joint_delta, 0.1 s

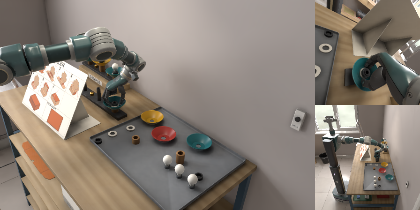R joints 16 98 -63 59 -24 80 46, 246 -613 72, -1 1 -100, 26 97 1, 39, tips 14 20 124, 24 73 125, 6 74 125, -10 41 62, -21 39 56. Torso joints 788. Base. Camera -910 -245 787, 76 -39 -52, -44 -90 3

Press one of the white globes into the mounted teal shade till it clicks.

R501499502499498501501501t500500500i500500500m500500500r500500502l500500501 B500500500
